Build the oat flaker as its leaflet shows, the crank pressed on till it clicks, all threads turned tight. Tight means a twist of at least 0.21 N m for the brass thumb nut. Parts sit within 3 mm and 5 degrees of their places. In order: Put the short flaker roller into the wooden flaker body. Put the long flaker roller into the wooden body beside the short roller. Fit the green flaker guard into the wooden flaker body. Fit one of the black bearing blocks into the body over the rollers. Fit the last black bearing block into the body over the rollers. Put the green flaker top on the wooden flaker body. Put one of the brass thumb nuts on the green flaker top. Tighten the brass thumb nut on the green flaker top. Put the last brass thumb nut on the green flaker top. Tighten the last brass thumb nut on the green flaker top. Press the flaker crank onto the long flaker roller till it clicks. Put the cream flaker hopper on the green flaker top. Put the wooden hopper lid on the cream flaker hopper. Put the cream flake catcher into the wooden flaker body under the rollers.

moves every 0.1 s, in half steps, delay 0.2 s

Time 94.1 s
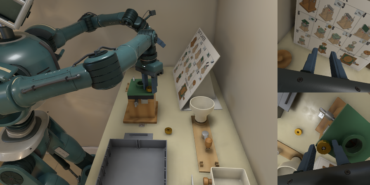C531 R503617443500600497431502572039e474557375 L524595515570571511516500401029e426569554

hold
R500500500500500500461
hold
hold
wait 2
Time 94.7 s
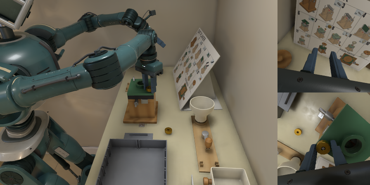C531 R503617443500600497431503572030e474557375 L524595515570571511516500401029e426569554

hold
R500500500500524500500
R500500500502566499500
R500500500502596499500
R498500501500606497500
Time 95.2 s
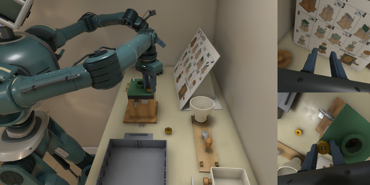C531 R503617443500600496435503576029e474557375 L524595515570571511516500401029e426569554

R500500503499608498500e496484508
R500500503500608497500
R498500504500606497500
R498500504500608497500
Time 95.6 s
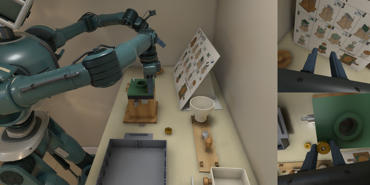C531 R503617443500600497514503599029e474554375 L524595515570571511516500401029e426569554

R499500506502610499500
R499500506502608499500
R499500506502608499500e495482506
R500500507500606497500
